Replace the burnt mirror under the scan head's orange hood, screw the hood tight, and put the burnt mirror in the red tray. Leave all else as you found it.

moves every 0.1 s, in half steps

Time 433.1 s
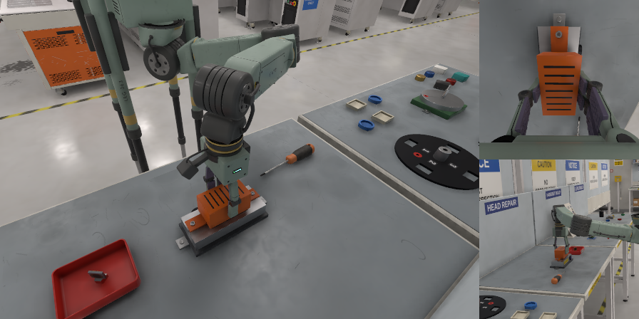C542 R497602331500600500445500583055e529550414

R500510500
R500506502
R499502504
R498500502
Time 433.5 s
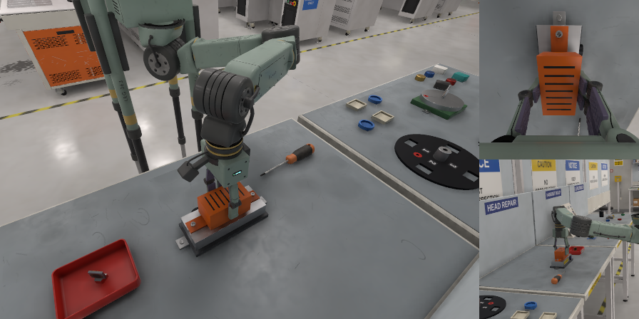C542 R497603331500600500445500583055e530550415

R496500499
R496500497
R501500496
R502500498
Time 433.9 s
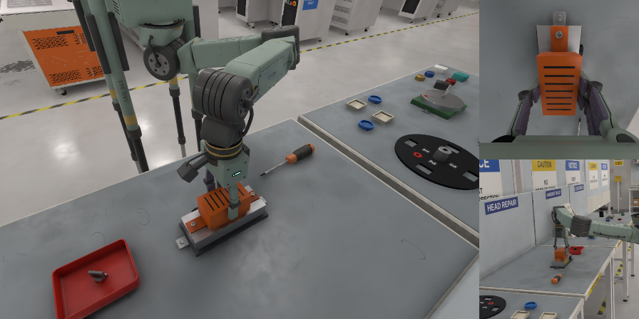C542 R497603331500600501445500583055e529550414

R504500501
R502502502
R500502502
hold
